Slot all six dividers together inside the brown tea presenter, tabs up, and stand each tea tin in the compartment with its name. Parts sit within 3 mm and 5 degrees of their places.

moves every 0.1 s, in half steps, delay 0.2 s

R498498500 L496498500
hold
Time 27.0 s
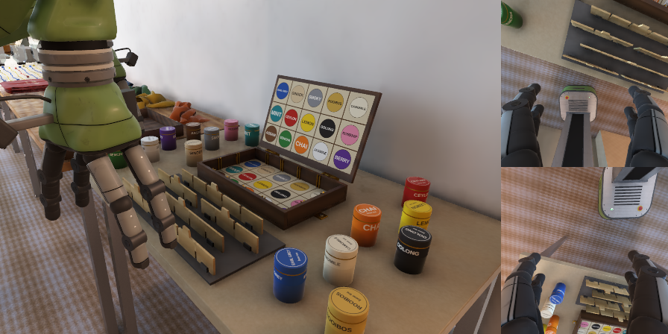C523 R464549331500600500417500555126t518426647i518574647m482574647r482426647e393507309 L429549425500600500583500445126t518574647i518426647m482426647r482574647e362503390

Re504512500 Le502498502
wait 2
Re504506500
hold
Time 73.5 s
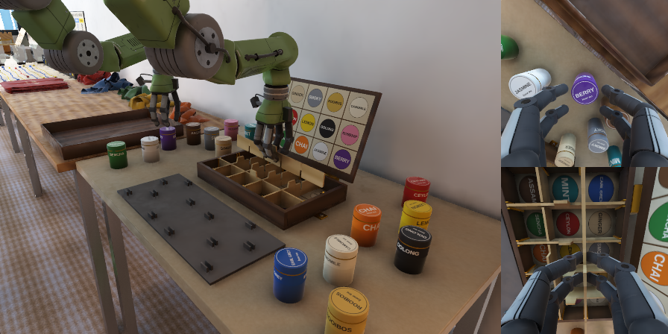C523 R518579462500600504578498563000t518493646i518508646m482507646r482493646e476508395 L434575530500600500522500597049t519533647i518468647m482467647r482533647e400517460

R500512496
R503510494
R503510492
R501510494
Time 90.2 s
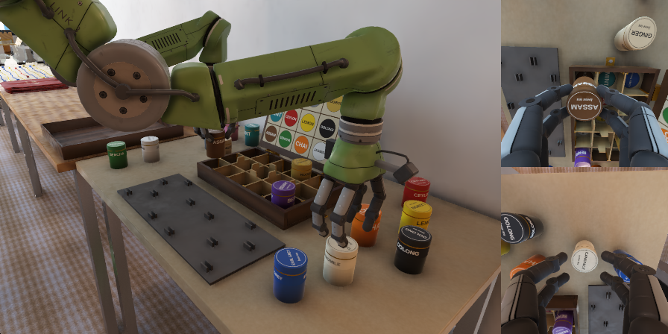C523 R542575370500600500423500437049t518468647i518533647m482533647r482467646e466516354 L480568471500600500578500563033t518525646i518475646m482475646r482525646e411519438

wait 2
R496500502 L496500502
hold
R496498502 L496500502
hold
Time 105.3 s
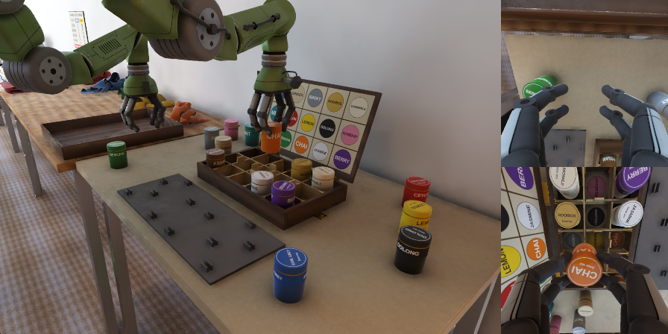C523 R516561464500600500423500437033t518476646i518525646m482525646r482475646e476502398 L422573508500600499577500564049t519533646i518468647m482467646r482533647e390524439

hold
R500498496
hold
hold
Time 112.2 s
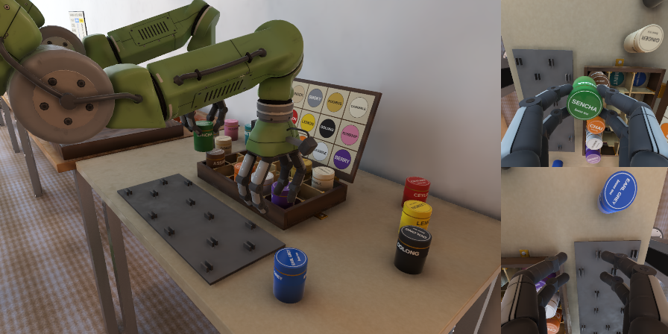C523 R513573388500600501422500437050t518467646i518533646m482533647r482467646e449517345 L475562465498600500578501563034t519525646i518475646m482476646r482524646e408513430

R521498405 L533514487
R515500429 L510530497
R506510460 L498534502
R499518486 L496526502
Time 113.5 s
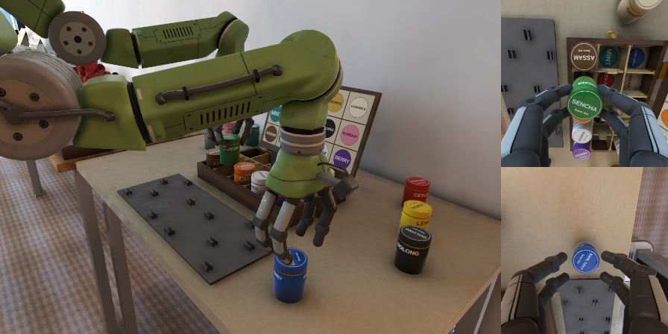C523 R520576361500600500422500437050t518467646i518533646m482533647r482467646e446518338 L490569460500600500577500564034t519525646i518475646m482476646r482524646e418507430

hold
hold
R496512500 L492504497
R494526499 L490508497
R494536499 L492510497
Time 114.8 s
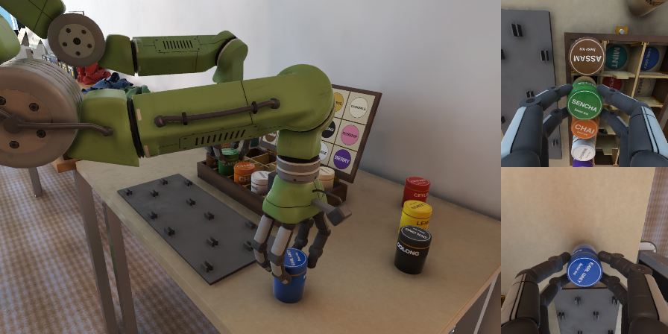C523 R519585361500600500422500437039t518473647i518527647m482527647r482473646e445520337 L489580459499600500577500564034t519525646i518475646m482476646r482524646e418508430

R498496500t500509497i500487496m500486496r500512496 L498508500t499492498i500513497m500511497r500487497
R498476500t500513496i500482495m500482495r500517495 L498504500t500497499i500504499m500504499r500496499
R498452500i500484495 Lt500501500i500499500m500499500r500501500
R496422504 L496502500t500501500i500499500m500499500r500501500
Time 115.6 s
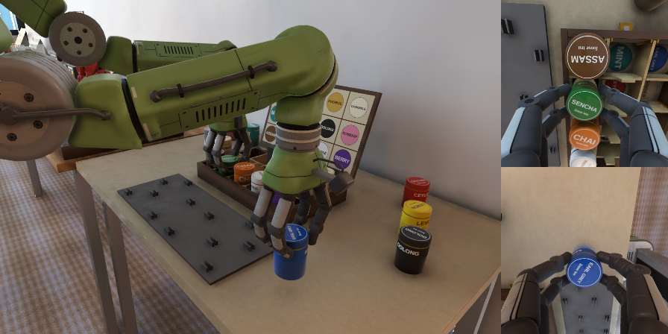C523 R518572361500600500422500437034t519475646i518525646m482525646r482475646e445518338 L489584459500600500577500564038t519527646i518473647m482474646r482527647e418508430

R444452583 L498468500t500501500r500501500
R440468591 L498452500i500499500m500499500r500501500
R439474593 L492444501t500502500i500497500m500496500r500503500
R439476593502498500500 L467450511t499503500i500496500m500495500r500504500
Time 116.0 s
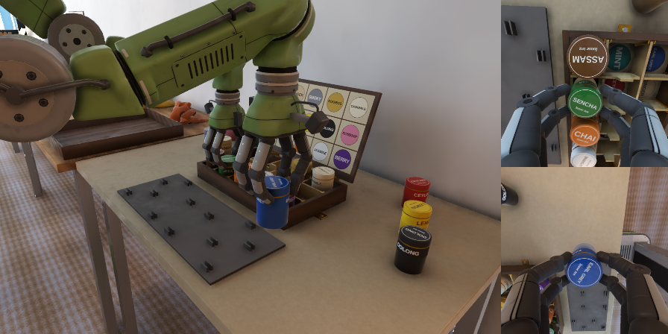C523 R510558374501600500422500437034t519475646i518525646m482525646r482475646e443514340 L489581459500600500577500564043t519530646i518471647m482472646r482529647e418508430

R439476593 L440462521
R437476593 L413468528
R437474595e507480537 L403466533t500501500e464520501
R437474593e506472541 L396464535e440528501
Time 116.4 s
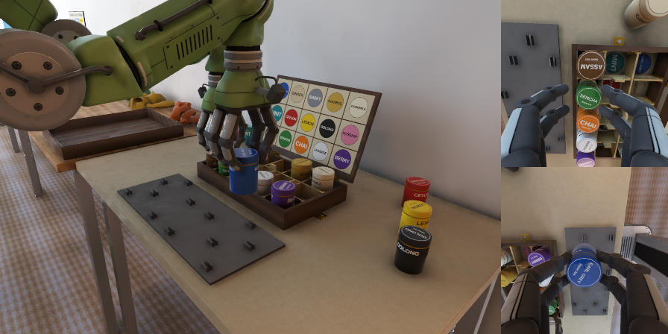C523 R498553393501600500423500436034t519475646i518525646m482525646r482475646e443513344 L483572461500600500577499564049t518532646i518468647m482468646r482532647e412512429

R439476593e506474545 L396462535e466520499
R440478591e505478551 L396466535e470516501
R441474591e505474555 L400462535e476506504
R441476591 L399466533
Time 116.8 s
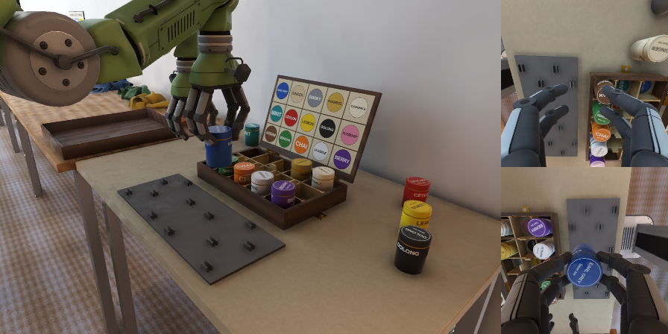C523 R486549412501600499423500436034t519475646i518525646m482525646r482475646e443508352 L463564468501600500577499564050t518533646i518467647m482467646r482533647e398518428

R442476587 L401466531500500502500
R451480572 L417472527
R463484553 L440478521
R482490526 L467490509
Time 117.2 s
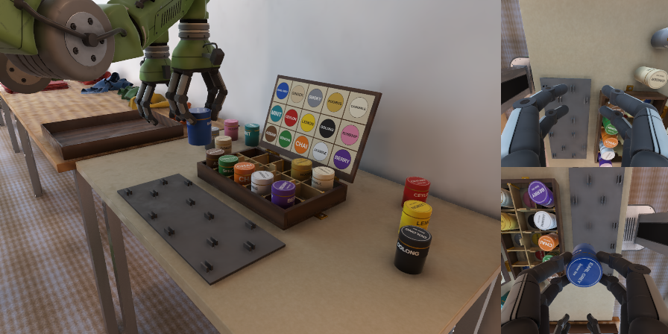C523 R474544431501600499423500436034t519475646i518525646m482525646r482475646e444504363 L443557475501600500577499564050t518533646i518467647m482467646r482533647e388521427

L488496501
R500498496 L498498498
hold
hold
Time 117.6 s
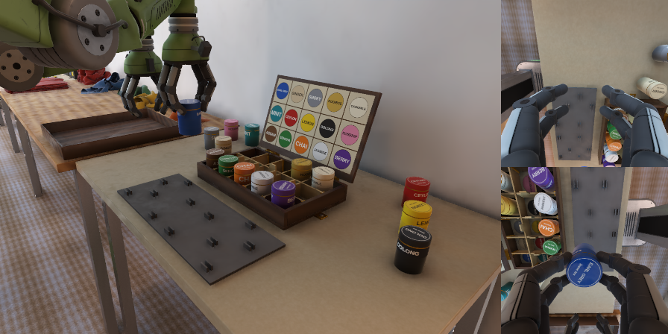C523 R469542438501600500423500436034t519475646i518525646m482525646r482475646e443502369 L435554478500600500577500564050t518533646i518467647m482467646r482533647e385519426

hold
hold
R500498498
L500500496
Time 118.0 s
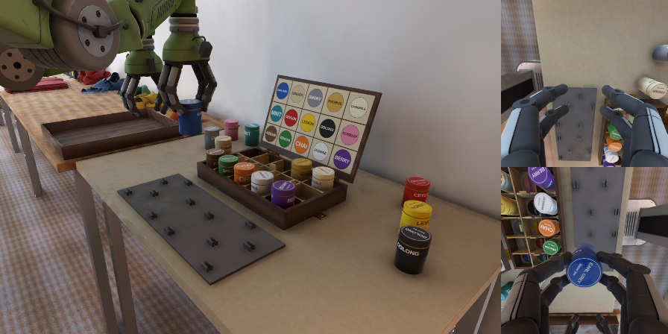C523 R469542438500600500423500436034t519475646i518525646m482525646r482475646e443502369 L435554478500600500577500564050t518533646i518467647m482467646r482533647e385519426

hold
R500498496i501485496m501484496r501516495
Ri501485496m501484496r501516495
Ri501485495m501485495r501516495
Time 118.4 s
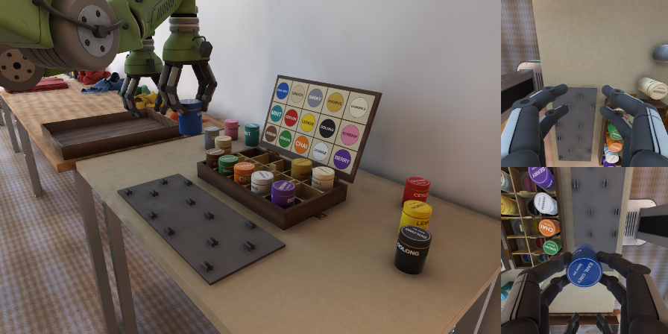C523 R469542438500600500423500436034t519475646i518525646m482525646r482475646e444502369 L435555477499600500577501564050t518533646i518467647m482467646r482533647e385519426

Ri501484495m501484495r501516495 B501501500
Ri501484495m501484495r501516495 B508502500
Ri501485496m501485495r501516495 B517505500
Ri501485496m501485495r501516495 B527508500
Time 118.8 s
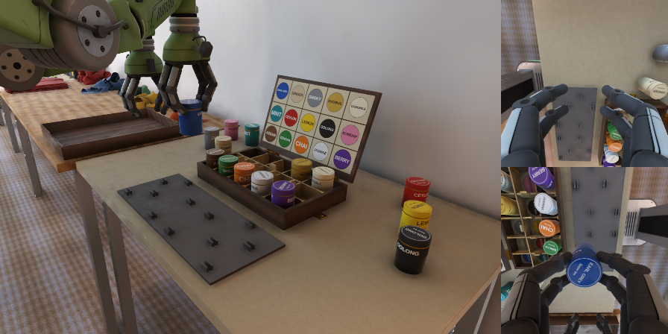C523 R469542438500600500423500436034t519475646i518525646m482524646r482475646e444502369 L435554477500600500577501564050t518533646i518467647m482467646r482533647e385519426

Ri501485496m501485495r501516495 B535511499
Ri501485495m501485495r501516495 B543512499
Ri501485495m501485495r501516495 B549514499
Ri501485495m501485495r501516495 B553516500
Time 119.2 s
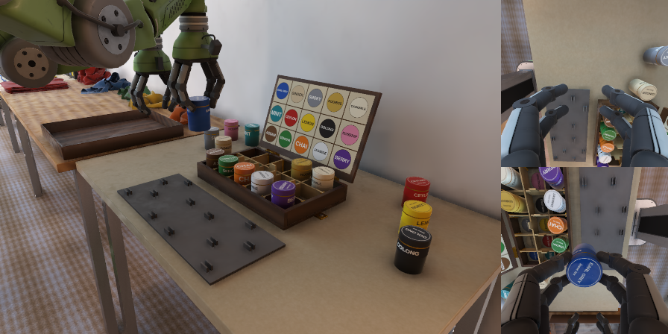C523 R475542445501600501423501436034t519475646i518525646m482524646r482475646e449502377 L440554485500600500577500564050t518533646i518467647m482467646r482533647e391519435

Ri502485496m502485495r502516495 B555517499
Ri502485496m502485495r502516495 B555516499
Ri502485496m502485496r502516495 B554515499
Ri502485495m502485495r502516495 B551515500
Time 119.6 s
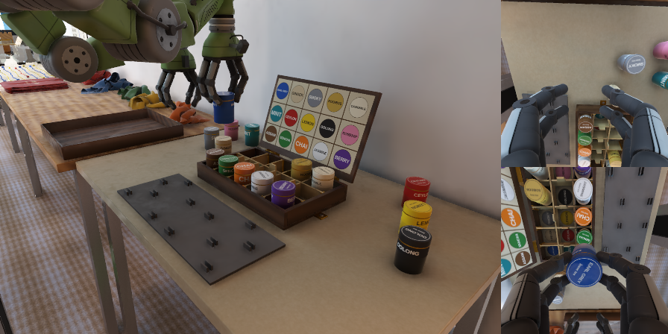C523 R488542464500600500423500436034t519475646i518525646m482524646r482475646e462502395 L454554504499600500577501563050t518533646i518467647m482467646r482533647e403519453

Ri502485495m502485495r502516495 B547514500
Ri502485495m502485495r502516495 B541512499
Ri502485496m502485496r502516495 B534510499
Ri502485496m502485496r502516495 B525507500
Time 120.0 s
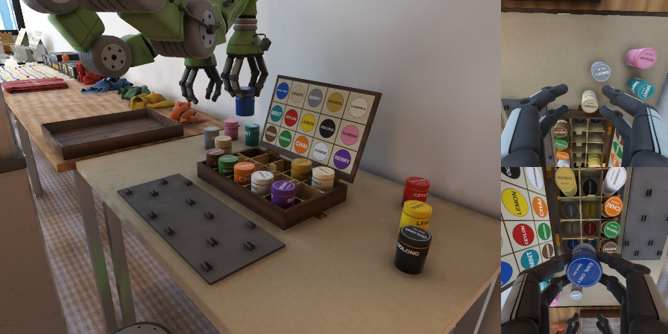C523 R501542483500600500423500437034t519475646i518525646m482524646r482475646e474502413 L467555522499600500577501563050t518533646i518467647m482467646r482533647e416519471

Ri502485496m502485496r502516495 B515504500
Ri502485495m502484495r502516495 B506502500
Rt499510497i502484495m502484495r502516495
Ri502484495m502484495r502516495
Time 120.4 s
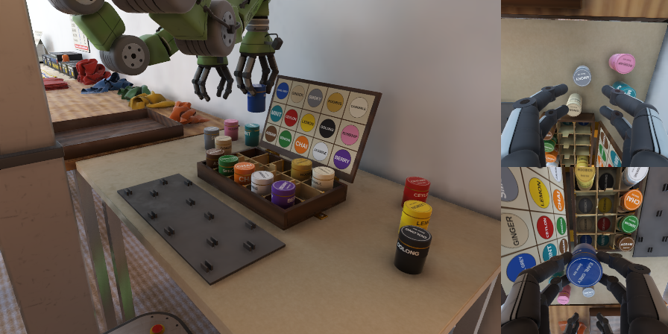C523 R507542492500600500423500437034t519475646i518525646m482525646r482475646e481502422 L473555532499600499578501563050t518533646i518467647m482467646r482533647e422519480

Ri502485496m502484495r502516495
Ri502485496m502484495r502516495
Ri502485496m502484495r502516495
Ri502485495m502484495r502516495
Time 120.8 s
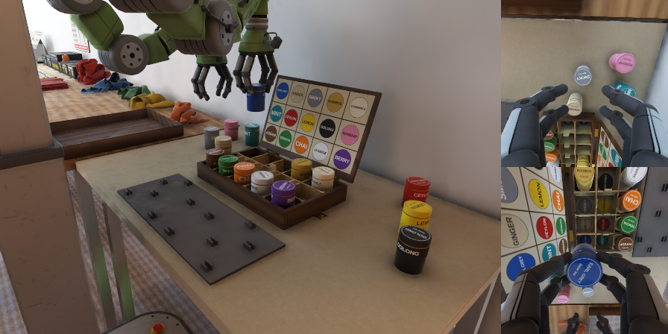C523 R507542491501600500423501437034t518475646i518525646m482525646r482475646e481502422 L473554531500600500578500563050t518533646i518467647m482467646r482533647e422519480

Ri502485495m502484495r502516495
Ri502485495m502484495r502516495
Ri502485496m502484495r502516495
Ri502485496m502484495r502516495
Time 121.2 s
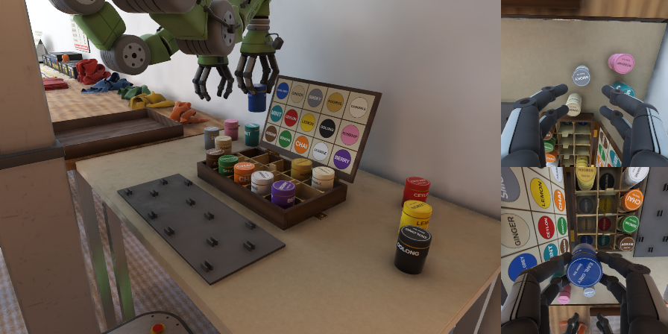C523 R507542492500600500423500437034t518475646i518525646m482525646r482475646e481502423 L473555532499600500578501563050t518533646i518467647m482467646r482533647e422519481

R500504498i502485496m502484495r502516495 L500504498
R500516498i502485495m502484495r502516495e502518502 L500516500e502518502
R500534498i502485495m502484495r502516495e502534502 L500534500e502534502
R500548498i502485495m502484495r502516495e500546500 L500548498e500546500
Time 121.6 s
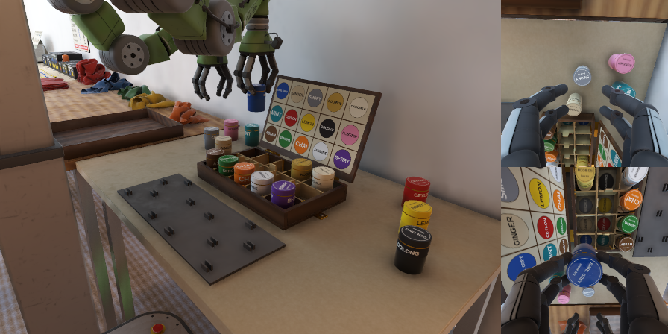C523 R507542492500600500423500437034t518475646i518525646m482525646r482475646e481502423 L473555531500600500578500563050t518533646i518467647m482467646r482533647e422520480

R500552498i502485496m502484495r502516495e500548500 L500552496e500550500
R498550498i502485496m502484495r502516495e500550500 L498550496e500550500
R498546498i502485496m502484495r502516495e500548502 L498546498e502548502
R498542498i502485495m502484495r502516495e502546502 L498544498e502546502
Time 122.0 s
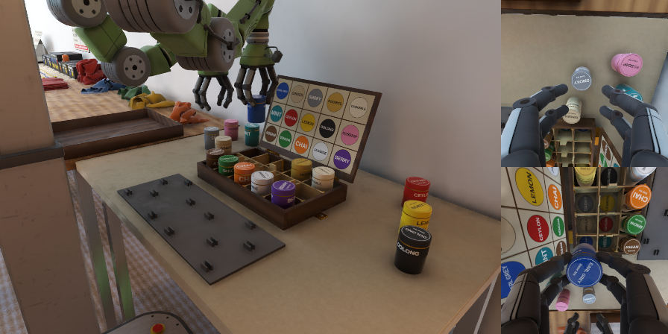C523 R507551492500600500423500437034t518475646i518525646m482525646r482475646e481511422 L473564531499600500578501563050t518533646i518467647m482467646r482533647e422528480

R500536498i502485495m502484495r502516495e502542502 L500538498e502542502
R500524498i502485495m502484495r502516495e502532502 L500524498e504532502
Ri502485496m502484495r502516495
Ri502485496m502484495r502516495
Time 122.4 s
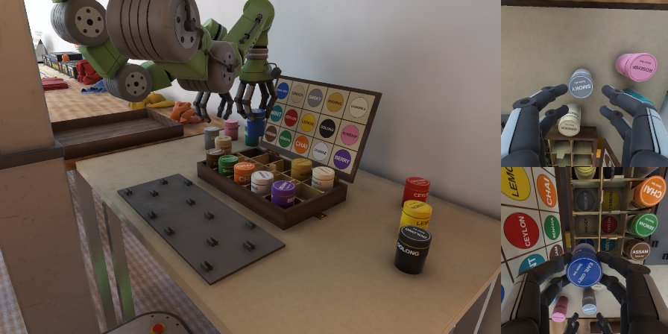C523 R507561492500600500423500437034t518475646i518525646m482525646r482475646e481520422 L473573531500600500578501563050t518533646i518467647m482467646r482533647e422537480

Ri502485496m502484495r502516495
Ri502485495m502484495r502516495
Ri502485495m502484495r502516495
R496498498i502485495m502484495r502516495 L494496497
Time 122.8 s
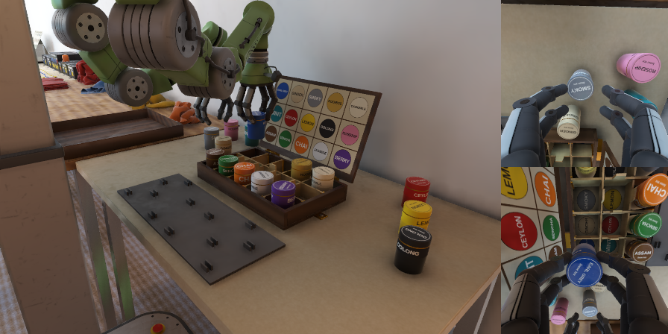C523 R507562492500600500423500437034t518475646i518525646m482525646r482475646e481522423 L473574531500600500578500563050t518533646i518467647m482467646r482533647e422539481

R488496497i502485496m502484495r502516495 L486490497
R484504499i502485496m502484495r502516495 L482492496
R488520497i502485496m502484495r502516495 L486506497
R496532498i502485495m502484495r502516495 L494514497
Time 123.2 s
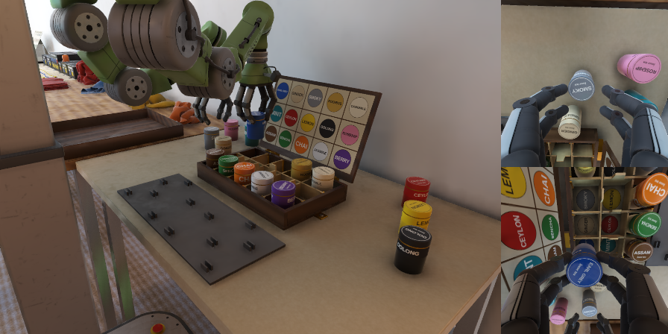C523 R506562492500600500423500437034t518475646i518525646m482525646r482475646e481522422 L472574531500600500578501563050t518533646i518467647m482467646r482533647e422539480

R500532498i502485495m502484495r502516495 L500510500
R500522498i502485495m502484495r502516495
R500510498i503485496m503484495r502516495
Ri503485496m503484495r503516495
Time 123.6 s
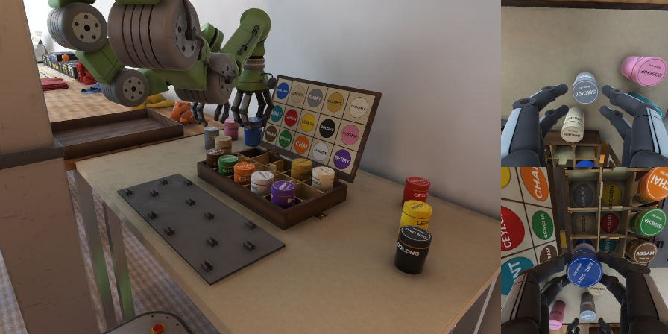C523 R505567492500600500423500437034t518475646i518525646m482525646r482475646e480525422 L471575531500600500578501563050t518533646i518467647m482467646r482533647e421540479

R498498496i503485496m503484495r503516495
Ri503485495m503484495r503516495
Ri503485495m503484495r503516495
Ri503485495m503484495r503516495 L500500498
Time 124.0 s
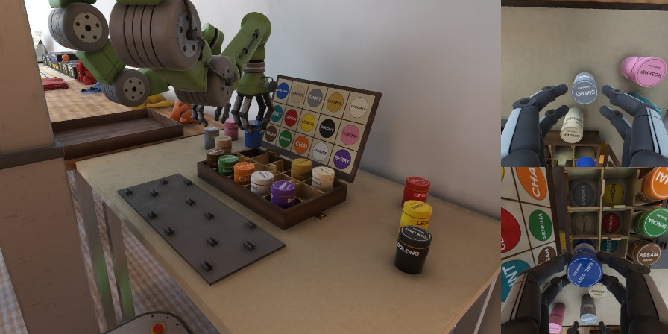C523 R505569492500600500423500437034t518475646i518525646m482525646r482475646e480526421 L471575531500600500578501563050t518533646i518467647m482467646r482533647e421540479

R502500498i503485496m503484495r503516495 L502500498
Ri503485496m503484495r503516495
Ri503485496m503484495r503516495
Ri503485495m503484495r503516495
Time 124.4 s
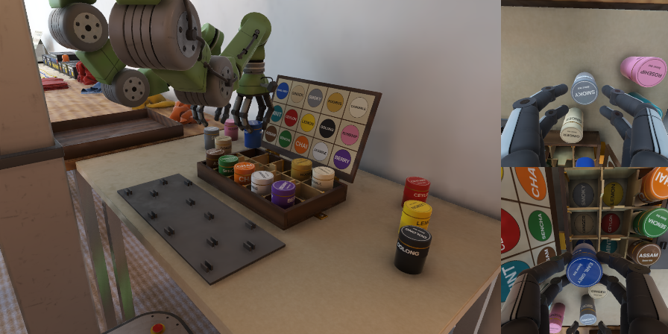C523 R505569492500600500423500437034t518475646i518525646m482525646r482475646e480526421 L471576531500600500578501563050t518533646i518467647m482467646r482533647e421540479

Ri503485495m503484495r503516495
Ri503485495m503484495r503516495 L498500498
R498506500i503485496m503484495r503516495 L498512498
R498516500i503485496m503484495r503516495 L496526498
R498530498i503485496m503484495r503516495 L496534498
R498540498i503485495m503484495r503516495 L498532500t500498500i500502500m500502500r500498500
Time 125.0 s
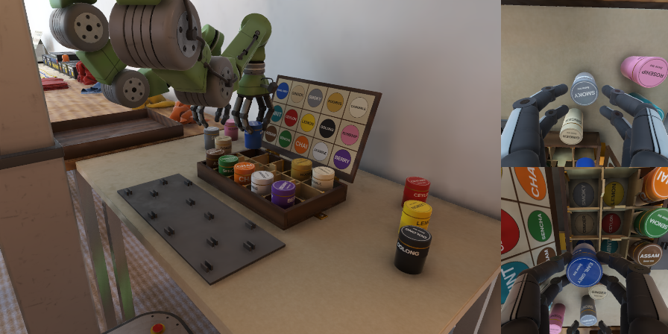C523 R505570492500600500423500437034t518475646i518525646m482525646r482475646e480526421 L471577531499600500578501563050t518533646i518467647m482467646r482533647e421540479

R500546498i503485495m503484495r503516495 L500526498t500495500i500505500m500504500r500495500
R500544498i503485495m503484495r503516495 L500520498
R500534498i503485496m503484495r503516495 L500512498t500495500i500505500m500504500r500495500
R498522498i503485496m503484495r503516495 L498506498t500495500i500505500m500504500r500495500
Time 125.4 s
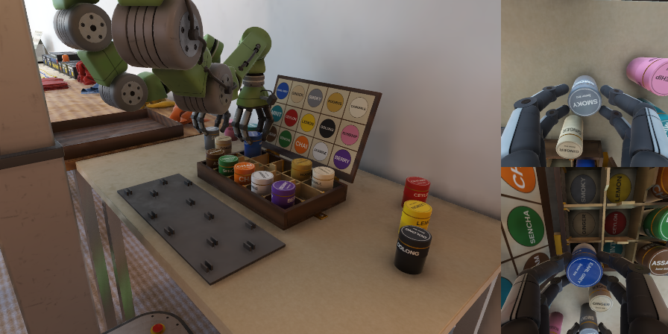C523 R505578492500600500423500437034t518475646i518525646m482525646r482475646e479529421 L471584531499600500578501563045t518530646i518470647m482469646r482530647e420542478

R498512498i503485496m503484495r503516495 Lt500495500i500505500m500504500r500495500
R498510496500500500500t499508497i502488496m502487496r502513496 Lt500501500i500501500m500504500r500499500e496492496
Rt500503499i501495499m501495499r501505499 Lt500498499i500504499r500496499
R500502498t500499500i500501500m500501500r500499500 L498498496t500493498i500511497m500510498r500489497
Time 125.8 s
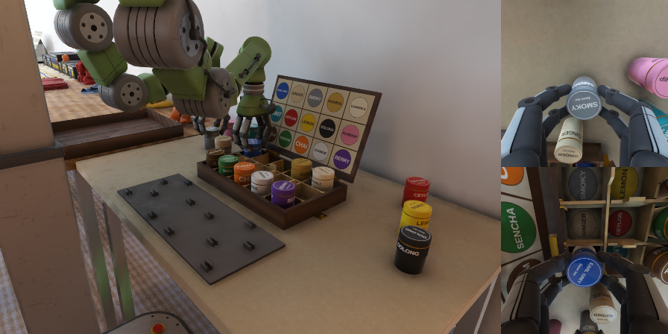C523 R505583492500600500423500437034t518475646i518525646m482525646r482475646e479531420 L471585532500600500578500563037t518526647i518473647m482472646r482527647e419542478

Rt500499500m500501500r500499500 L500484498t500490497i500513496m500511497r500487496
Rt500499500i500502500m500502500r500499500 L500468498i500512497
Rt500498500i500502500m500502500r500498500 L502452498
Rt500498500i500502500m500502500r500498500 L503442494i500512497m500511497r500488497
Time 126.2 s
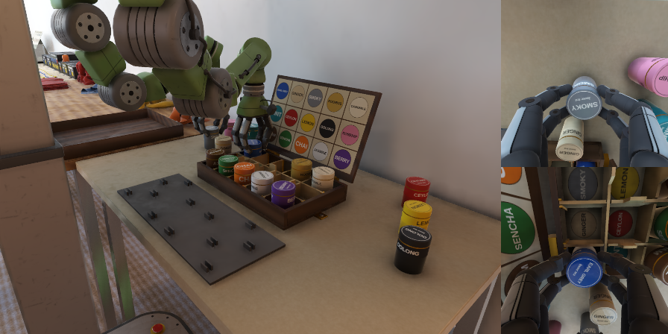C523 R505584492500600500423500437038t518473646i518527646m482527646r482473646e479531420 L471583531500600500578500563035t519525646i518475646m482474646r482525646e419542478

R498486498t500498500 L507434489t500491498i500514496m500513496r500486496
R498470498t500499500 L512430483t500490497i500516495m500515495r500485495
R500452498i500501500m500501500 L523436472i500517495m500516495r500484495
R503446494t500498500i500503500m500503500r500498500 L532446459
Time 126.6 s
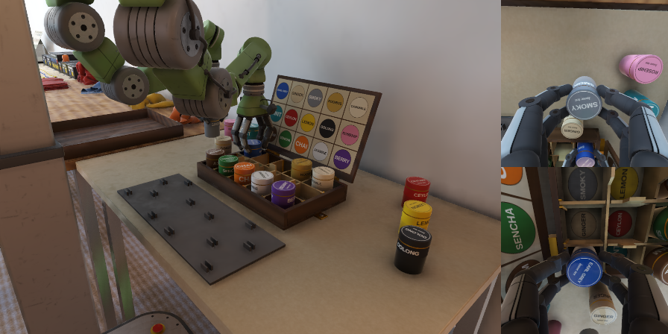C523 R505582492500600500423500437042t518471646i518529646m482529647r482471646e479531420 L472572530500600500577500563034t519524646i518475646m482474646r482525646e421538479

R520460474500510500500t500496500i500504500m500504500r500496500 L543462450i500516495
R545484450500522500500 L547478444t499490497
R565498428500532500500 L550490440
R574498418500538500500 L550494436
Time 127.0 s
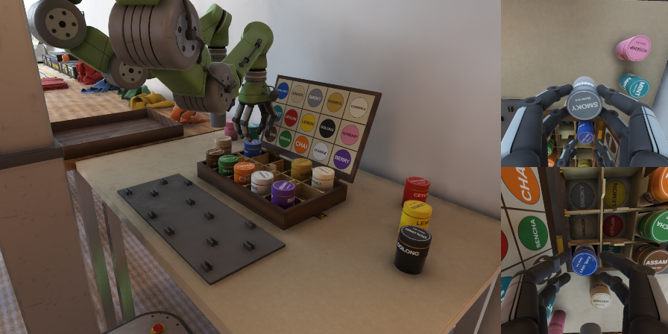C523 R508574489500600500420500440047t518468646i518532646m482531647r482469646e480529420 L478562522499600500578500563033t519524646i518475646m482474646r482525646e422528477

R576498413498540500500 L552496436
R576498411498540500500 L552496436
R576498413498540500500 L557498431
R578498415498540500500 L563498421
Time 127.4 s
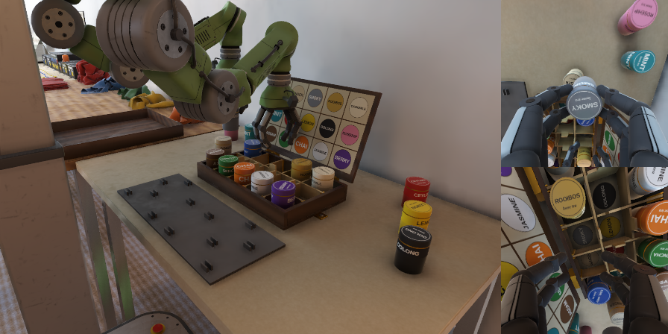C523 R523574473500600500407500463050t518467646i518533646m482532647r482467646e482531411 L489562510499600500578501563033t519524646i518475646m482474646r482525646e426526475

R578498415498540500500 L570498416
R578498413498538500500 L572498414
R576498413498538500500 L570498414
R576498413498540498500 L570496416
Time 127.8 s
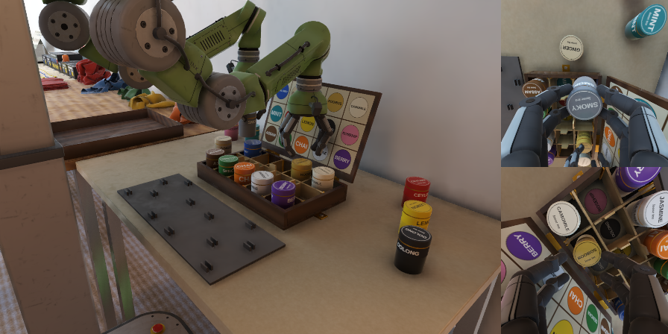C523 R539573455499600500400499491050t518467646i518533646m482532647r482467646e485531404 L503562494499600500578501563033t519524646i518475646m482474646r482525646e433526473

R576498415498540498500 L568498416
R576498415500540498500 L568498418
R576498415500538500500 L557496431
R576496415498538498500 L541498449500498496500
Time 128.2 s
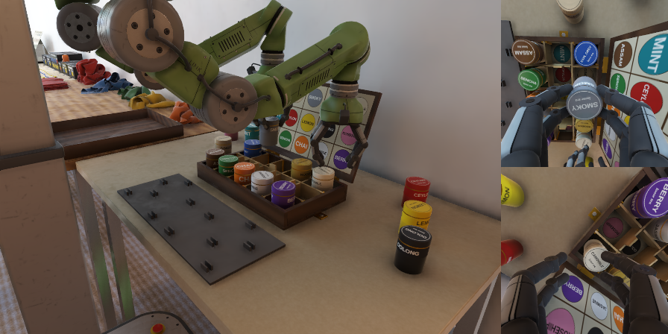C523 R555573438499600500402499518050t518467646i518533646m482532647r482467646e490531401 L517562476499600500578501563033t519524646i518475646m482474646r482525646e445526469

R576496415498540498500 L520510474
R574496416498540498500 L505524490
R572496416498540500500 L498530500
R572496418498538498500 L496526502
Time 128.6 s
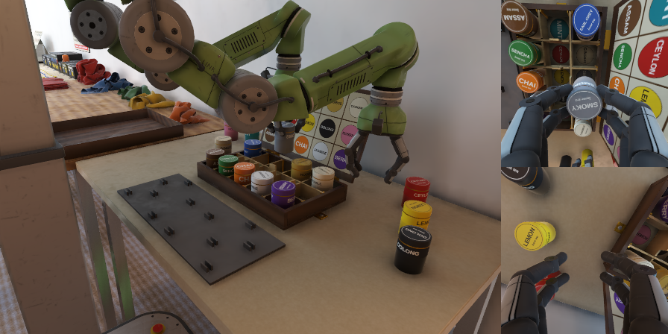C523 R571573420499600501411499545050t518467646i518533646m482532647r482467646e498530398 L525563467500600501577500564033t519524646i518475646m482474646r482525646e452525465

R561496429498532498500 L498516502
R545498448498524498500
R523506472
R507514491500504498500
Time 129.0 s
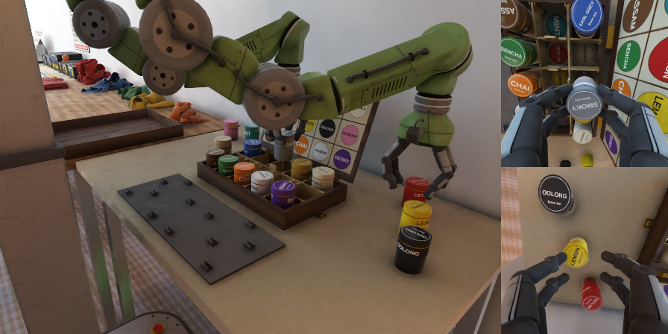C523 R585573404499600500424499565050t518467646i518533646m482532647r482467646e510527394 L526568467500600500577500564033t519524646i518475646m482474646r482525646e451528465

R498512502
hold
hold
hold
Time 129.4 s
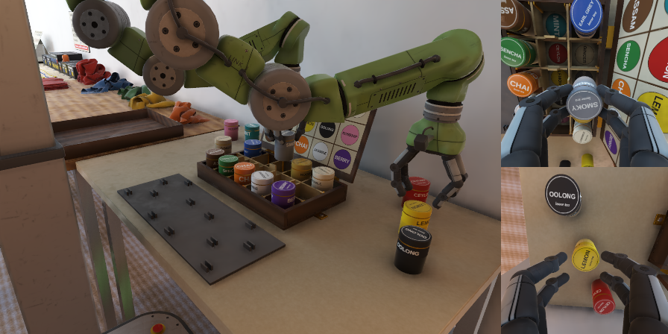C523 R587576402499600500427499568050t518467646i518533646m482532647r482467646e512527392 L525568467500600500577500564033t519524646i518475646m482474646r482525646e451528465

hold
hold
L496498502
R494496501 L494496501
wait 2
